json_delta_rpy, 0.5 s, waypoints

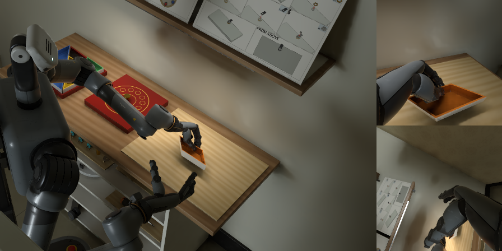R 355 -317 406, 53 84 13, 82 -48 -31, 96, tips 17 -13 122, 29 106 123, 6 107 125, -18 107 121. L 641 14 65, 23 -50 -83, -90 -43 1, 0, tips 17 -39 123, 24 -53 124, 6 -52 124, -13 -41 58. Base. Camera -78 -1035 1399, 39 61 -69, 89 -44 12

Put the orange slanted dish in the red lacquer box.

{"right": {"position": {"x": -0.1, "y": -0.1, "z": 0.0}}, "left": {"position": {"x": -7.7, "y": 7.1, "z": 30.6}, "rotation": {"roll": -0.2, "pitch": 0.5, "yaw": 18.9}, "thumb": {"thumb_x": 7.0, "thumb_y": -37.1, "thumb_z": -21.0}, "index": {"index_x": -2.0, "index_y": 20.9, "index_z": -10.9}, "middle": {"middle_x": 0.0, "middle_y": 19.0, "middle_z": -10.9}, "ring": {"ring_x": -0.1, "ring_y": -1.9, "ring_z": -2.3}}}
